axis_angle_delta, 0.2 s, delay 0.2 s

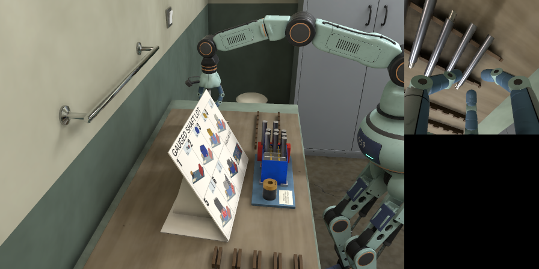R 597 -314 106, -1 0 -100, -32 -95 0, 34, tips 0 -25 146, 21 13 147, -22 12 146. Base. Camera 873 1106 750, -15 -87 -47, -98 18 -3

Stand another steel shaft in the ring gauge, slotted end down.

position: 0.4 -1.0 -2.8; rotation: -0.46 -0.43 -0.78 0.9; gripper: 3.4; thumb: 0.0 -0.1 0.0; index: 0.0 0.0 0.0; middle: 0.0 0.0 0.0
base: 0.0 0.0 0.0
